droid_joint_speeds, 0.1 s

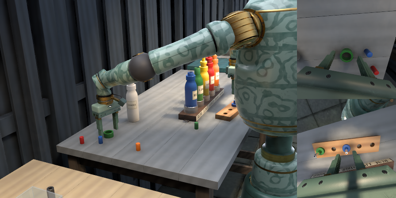R joints 89 39 -115 131 -136 85 -127, 298 -146 99, 0 1 -100, -32 95 1, 37. L joints 66 50 -80 61 105 -84 38, 515 434 31, 1 -1 -100, -6 100 -1, 68. Torso joints 419. Base. Camera -563 1154 593, 71 -62 -32, -67 -74 -5

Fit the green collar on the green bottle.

[-0.29, -0.08, -0.15, -0.21, -0.28, -0.19, 0.11, 0.66, -0.05, -0.03, 0.00, -0.04, -0.04, 0.07, -0.03, 0.38, 0.000, 0.000, 0.000, 0.00]
